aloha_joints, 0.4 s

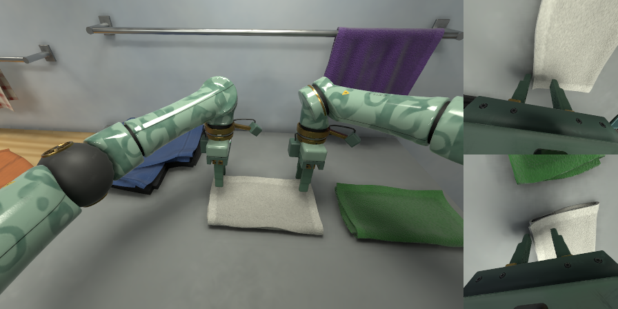R joints 110 16 -107 60 -105 103 99, 623 -136 861, -12 -1 -99, -99 1 12, 40. L joints 94 6 -72 52 121 -127 -1, 623 74 858, -12 1 -99, -99 0 12, 40. Torso joints 211. Base. Head 5 38. Camera 210 7 1257, 79 7 -62, 9 -100 0
[1.640, 0.107, -1.262, 0.900, 2.110, -2.212, -0.025, 0.36, 1.925, 0.281, -1.871, 1.040, -1.828, 1.792, 1.734, 0.37, 0.211, 0.000, 0.000, 0.000, 0.088, 0.662]

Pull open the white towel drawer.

[1.643, 0.093, -1.240, 0.877, 1.938, -2.097, -0.120, 0.36, 1.921, 0.283, -1.849, 1.033, -1.874, 1.688, 1.786, 0.37, 0.211, 0.000, 0.000, 0.000, 0.089, 0.663]
